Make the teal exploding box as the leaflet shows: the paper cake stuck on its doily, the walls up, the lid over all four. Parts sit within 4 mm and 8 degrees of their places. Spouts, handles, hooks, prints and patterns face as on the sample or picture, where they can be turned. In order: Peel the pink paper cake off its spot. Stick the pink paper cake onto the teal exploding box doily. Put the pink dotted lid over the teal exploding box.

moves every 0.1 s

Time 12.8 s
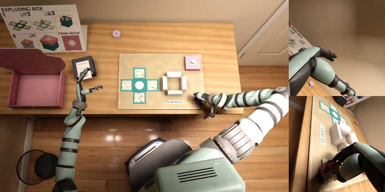C574 R583819331500600500423500564022t513521604i518555605m503556605e641715305 L450737334580484558559511420080t513510603i518411604m503411605e427742218

Rt500508499i499495499m500496499
Rt500508498
hold
R499497499
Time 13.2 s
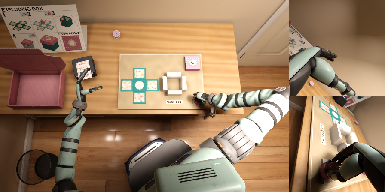C574 R583819331500600500423500564022t513521604i517555605m503555605e641715305 L450737334580484558559511420080t513510603i518411604m503411605e427742218

R497491500
R494482501
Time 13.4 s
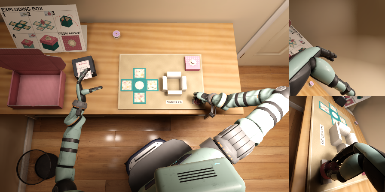C574 R583818331500600500423500564022t513521604i517555605m503555605e641713306 L450737334580484558559511420080t513510603i518411604m503411605e427742218

R488473503
R480467505
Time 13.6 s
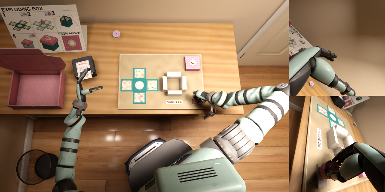C574 R580813332500600500423500564022t513521604i517555605m503555605e640709308 L450737334580484558559511420080t513510603i518411604m503411605e427742218

R469469508t500509498i500494498m500496499
R460476511t500510498
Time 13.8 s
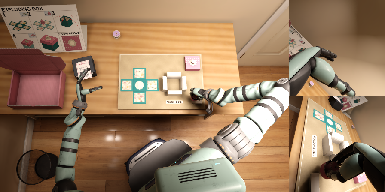C574 R574806334500600500423500564021t513521604i517554605m503555605e638705312 L450737334580484558559511420080t513510603i518411604m503411605e427742218

R455487513t500511498i500493498m500495499e478506523
R452495513t500508499i500495499m501496499e473515524
